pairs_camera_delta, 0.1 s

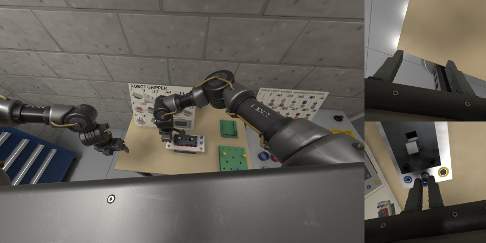R -78 102 750, 0 51 86, -9 86 -51, 11. L -334 157 654, 0 51 86, 100 -6 3, 76. Base. Camera 794, 0 -51 -86

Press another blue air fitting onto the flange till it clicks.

R: position x=+0 y=+4 z=+8 rotation rx=+0.1 ry=+0.0 rz=+0.0 grip=-11 | L: position x=+0 y=+0 z=+0 | base forward=+0 left=+0 turn_left=+0.0
